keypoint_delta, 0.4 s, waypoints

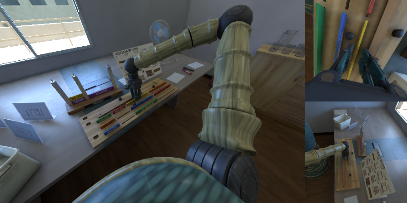R -120 488 563, -1 100 0, -69 -1 73, 28. Camera 545, 0 69 72, 100 0 0

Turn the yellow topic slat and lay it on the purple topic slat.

R502514501500500501500500501
